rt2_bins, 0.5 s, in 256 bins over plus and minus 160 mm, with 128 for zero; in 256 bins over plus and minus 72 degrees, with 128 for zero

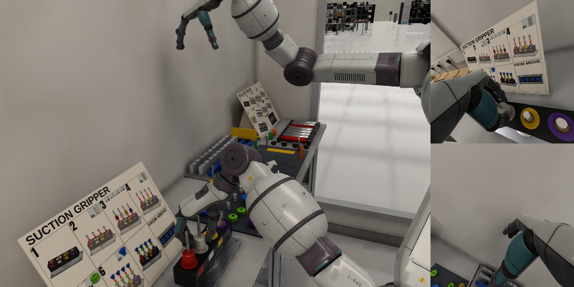R 836 -54 583, 0 0 -100, 100 0 0, 119, tips 21 -14 152, 30 130 154, 6 130 155. L 626 392 116, 0 -2 -100, -79 -61 1, 27, tips 21 -34 153, 34 -81 155, 9 -82 155. Base. Camera 262 1032 670, 40 -84 -36, -91 -42 -4

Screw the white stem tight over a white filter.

0 128 128 128 128 128 128 0 128 128 128 128 128 128 128 128 128 128 128 128 128 128 116 239 130 111 122 127 136 125 128 136 124 128 128 128
